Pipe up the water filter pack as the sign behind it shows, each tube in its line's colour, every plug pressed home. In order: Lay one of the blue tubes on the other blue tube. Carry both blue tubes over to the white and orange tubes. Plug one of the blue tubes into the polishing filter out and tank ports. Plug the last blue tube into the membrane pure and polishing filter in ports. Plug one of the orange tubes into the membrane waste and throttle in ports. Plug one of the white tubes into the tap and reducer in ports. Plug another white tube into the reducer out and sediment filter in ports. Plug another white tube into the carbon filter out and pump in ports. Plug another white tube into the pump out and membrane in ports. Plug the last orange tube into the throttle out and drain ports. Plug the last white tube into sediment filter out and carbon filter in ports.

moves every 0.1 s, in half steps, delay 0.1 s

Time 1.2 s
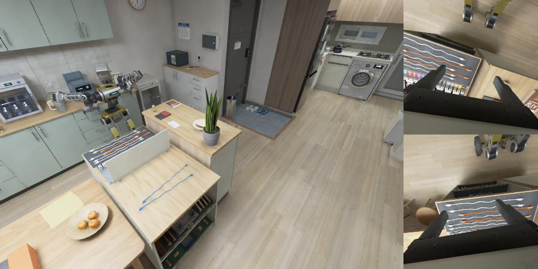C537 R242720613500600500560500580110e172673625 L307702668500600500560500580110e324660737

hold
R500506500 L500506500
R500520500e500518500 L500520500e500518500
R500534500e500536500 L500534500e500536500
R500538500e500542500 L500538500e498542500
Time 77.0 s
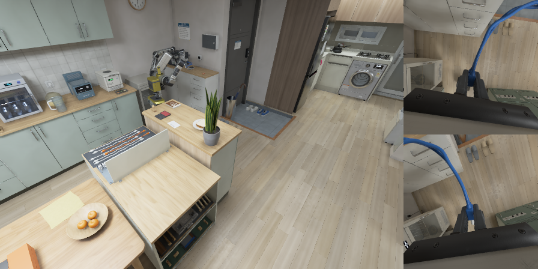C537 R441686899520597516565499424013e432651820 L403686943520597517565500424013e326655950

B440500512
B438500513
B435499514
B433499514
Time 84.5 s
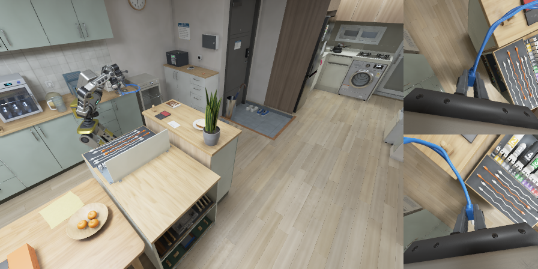C537 R301686659525597502511499401013e248651597 L294686716526597503511500401013e236655764

B511500441
R500500500 B509500451
B506500466
B503500484
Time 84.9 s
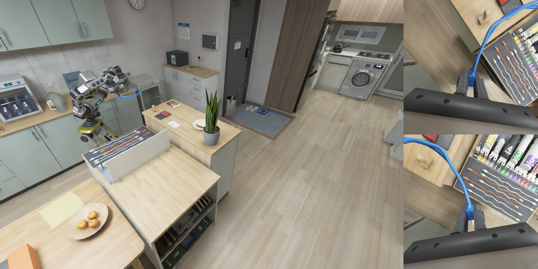C537 R301686641525597498495500400013e239651590 L303686699526597499495500400013e253655757

R501500504 L499500504
B500500500
B500500499
B501500497
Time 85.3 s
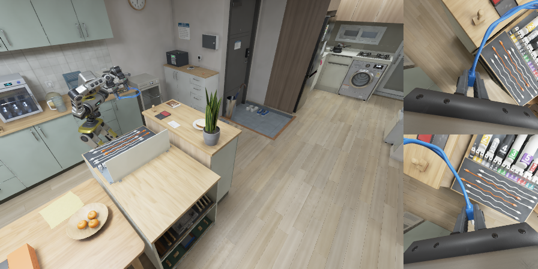C537 R301686640525597498493499400013e239651590 L304686698526597498493500400013e254655757

B501500495
B501500494
B501500494
B501500493
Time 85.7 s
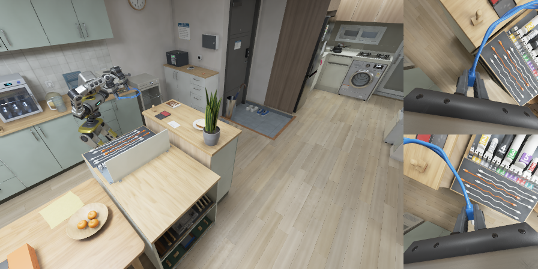C537 R301686638525597497492499400013e238651589 L305686696526597498492500400013e255655756

B502500491
B502500490
B502500490
B502500489
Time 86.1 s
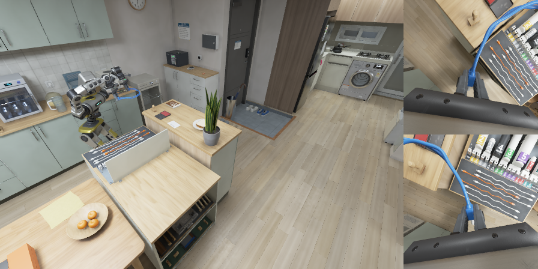C537 R300686635525597497489500401013e236651588 L306686693526597497489500401013e258655755

B502500488
B502500488
B502500487
B503500486
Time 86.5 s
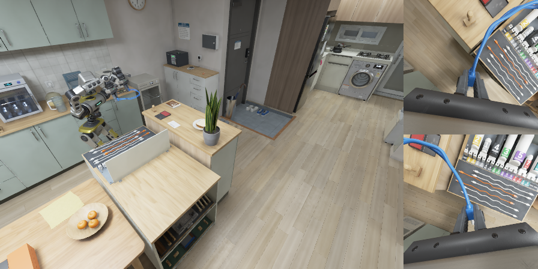C537 R300686632525597496485500401013e234651587 L308686689526597496485500401013e262655752

B503500485
B503500485
B503500484
B503500484
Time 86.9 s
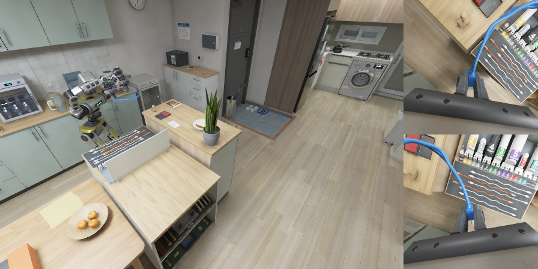C537 R299686627525597495481500402013e231651585 L309686684526597495481500402013e267655749

B503500483
B503500483
B503500483
B503500483
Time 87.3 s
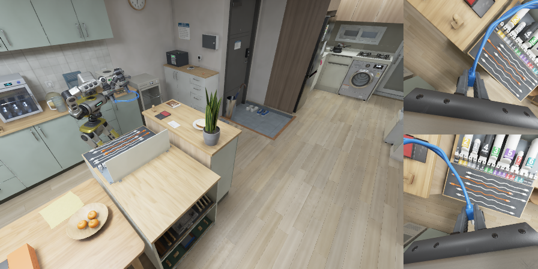C537 R298686622525597493476500403013e228651583 L311686678525597494476500403013e272655745

B503500482
B504499482
B504499482
B503500482
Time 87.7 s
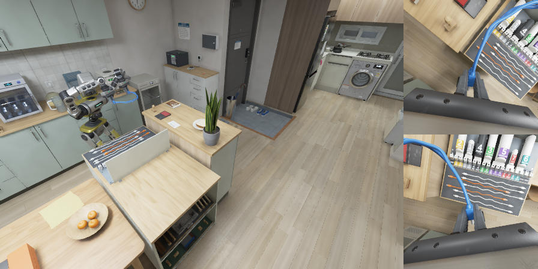C537 R296686616524597492471500404013e224651581 L312686672525597492471500404013e277655741

B503500482
B503500482
B503500482
B503500482
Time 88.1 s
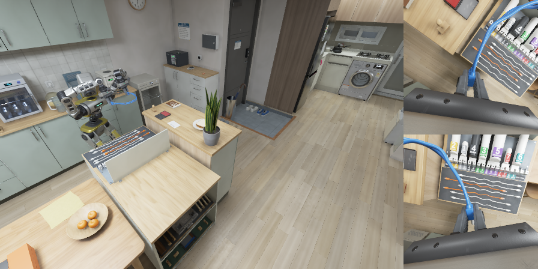C537 R294686611524597491466500406013e220651580 L313686666524597491465500406013e282655736

B504500483
B504500484
B503500484
B502500484
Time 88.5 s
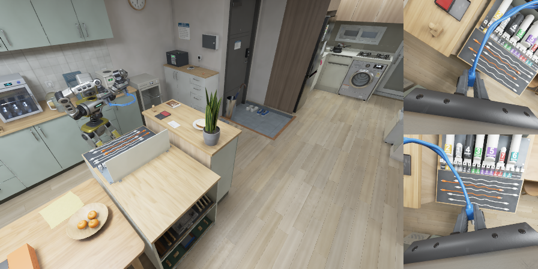C537 R292686606523597490461500408013e217651579 L314686659524597490461500408013e287655732

R498498500 B503500484
B503500485
B503500486
B502500487
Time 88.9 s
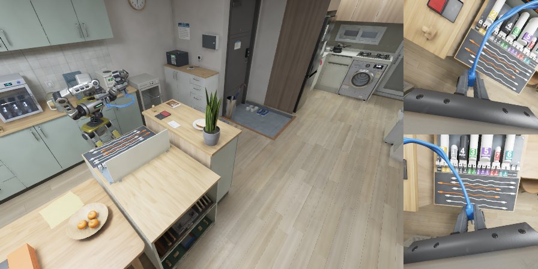C537 R290686601523597489456500410013e214651578 L315686654523597488456500410013e290655728

B502500487
B502500488
B502500489
B502500489
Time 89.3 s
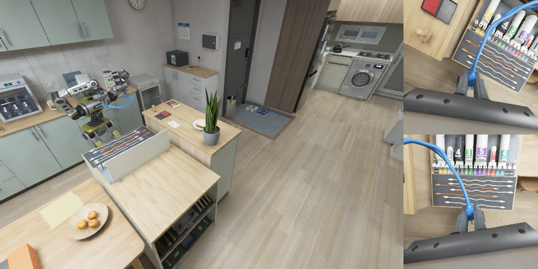C537 R288686598522597488453500412013e211651578 L315686649523597488453500412013e293655724

B502500490
B502500491
B502500492
B501500493
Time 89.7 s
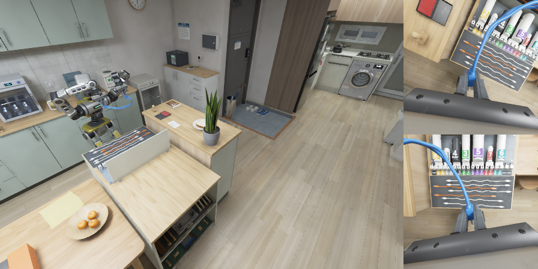C537 R287686595522597487451500413013e209651577 L315686646523597487450500413013e295655721

B501500495
B501500496
B501500496
hold
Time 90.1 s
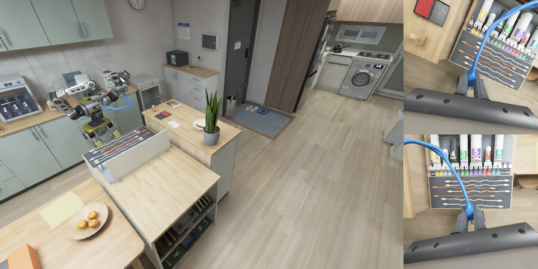C537 R286686594522597487449500414013e208651577 L315686644522597487449500414013e296655720

B500500498
B500500498
B502500489
B505500472
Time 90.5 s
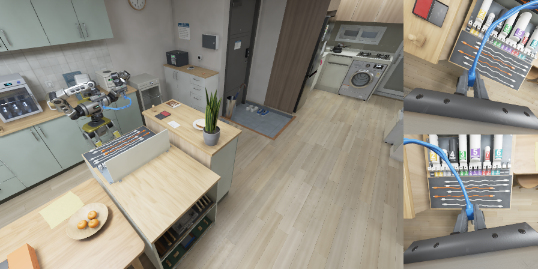C537 R285686593522597486448499414013e207651577 L315686643522597486448500414013e297655719

B508500456
L499500496 B510499448
R499500498 B510499450
B507500461
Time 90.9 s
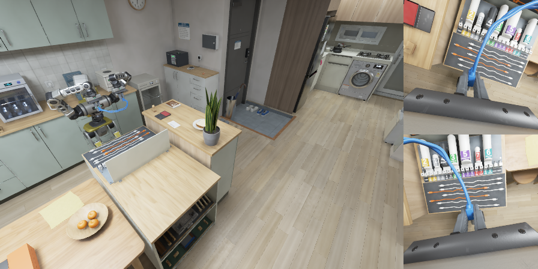C537 R277686582520597484438500422013e197651576 L313686627520597484437500422013e306655703

R500500502 B504500479
hold
L501500502
R502500500
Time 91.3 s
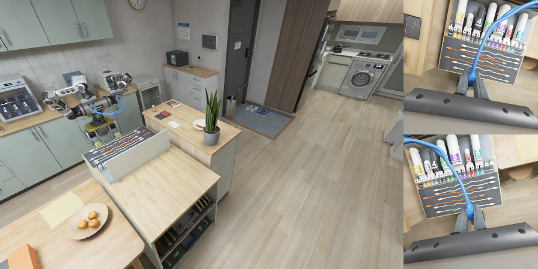C537 R273686577519597483433500425013e194651576 L311686621519597482433500426013e308655699

hold
hold
R486518480500486502500 L516518512502514500500
R474536463499472506500 L531536526506530499500
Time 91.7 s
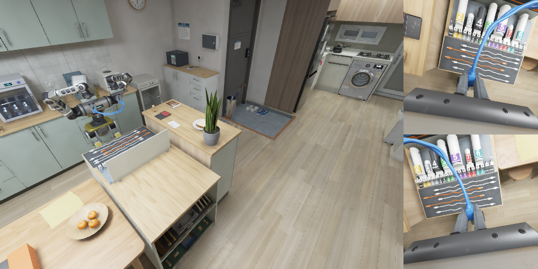C537 R273686577519597483434499425013e193652574 L312686621519597482432500426013e309656700

R473546457501466506500 L539546528506536499500
R474546461501466506500 L535546525506536501500
R475546465501468506500 L530546522506534501500
R477548468501468506500 L526548519506534499500
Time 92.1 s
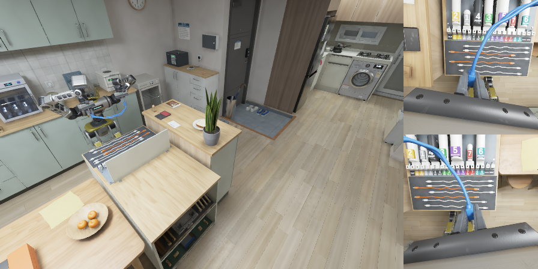C537 R267696568518598488455497411013e187660565 L320696627514597482415502447013e317664706

R481550469499468506500 L525550516506534499500
R482550473499468506500 L525550516508534500500
R483550475501466506500e484526480 L523550514508534500500
R483552475501466506500 L522552511506536499500
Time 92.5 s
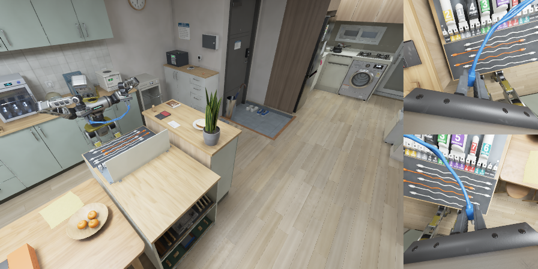C537 R263707562516598492479495402013e183667559 L325707631510598485405505471013e322671709

R485554478499468506500 L518554511506536499500e516526512
R486556480499468506500 L518556511506534499500e512524509
R486558482501468506500 L517558508506534501500e513526505
R487562485501468506500 L515562508506534501500
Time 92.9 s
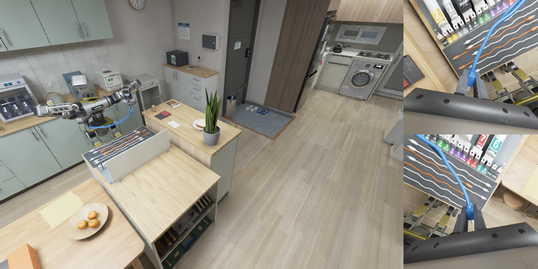C537 R260719557513599495504494400013e180673555 L329719633506599487400506497013e325677711

R489564485501468506500 L513564505506534499500
R491566487499466506500 L511566505506536499500
R492568490499466506500 L510568502506536499500
R492572492501468506500 L510570502506534499500
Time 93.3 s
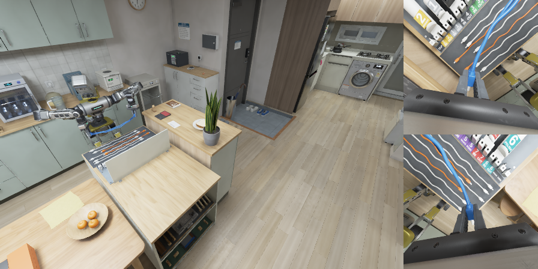C537 R257734554509600498529495405013e180680551 L332734634503600491403505524013e329683711

R493576494501468506500e509526488 L508576502506534501500
R495580497499468506500e509522490 L504580501506534501500
R496586499499468506500e515526489 L502586500506534499500
R494592501501468506500e517532488 L502590500506534499500
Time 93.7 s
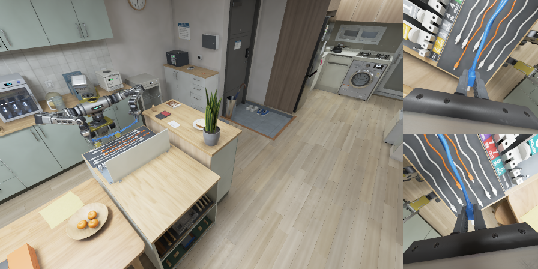C537 R256751553505600499552497415013e182686549 L333751634501600495413503549013e331690708

R494594501501468506500e521534489 L501594502506534499500
R495596503499470506500e523534489 L500596502504530499500
R498596501499480504500e524548487 L500598502504520501500
R500592502e515554487 L500592500502510500500
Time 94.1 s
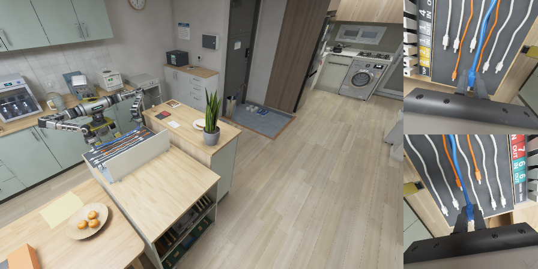C537 R255772554500600500570500429013e187695546 L333771634500600500426501568013e334698703

R500572500500498498500 L500570500
R500546500 L500546500
R500526500 L500526500
R500516500 L500516500
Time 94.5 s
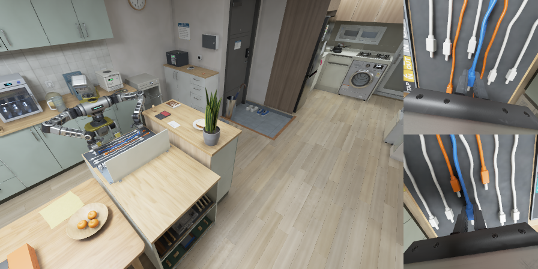C537 R255785554500600500572500430013e189701545 L333785635500600500428500570013e334703701

hold
R500508500501500502510 L500504498500500500510
R500508500501500502505 L500500498500502500505
hold
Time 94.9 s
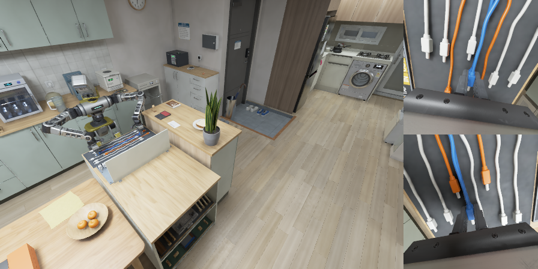C537 R255786554500600500572500430023e189701545 L333787634500600500428500570023e334704701

R500508500
R500498500 L500496500
R500484500 L500484500
R500472500 L500472500e498482501
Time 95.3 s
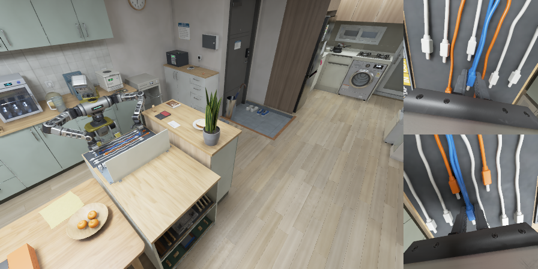C537 R255786554500600500572500430018e189701545 L333786634500600500429500570018e334703701

R500476500 L500478500
hold
R500498500 L500500500
R500500500500500500482 L500500500500498500482
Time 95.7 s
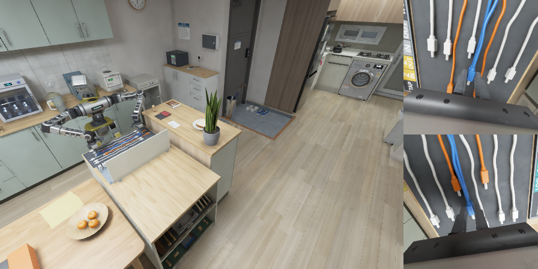C537 R255783554500600500572500430018e189700545 L334783634500600500429500570018e334701701

hold
hold
hold
R499496504 L499496504
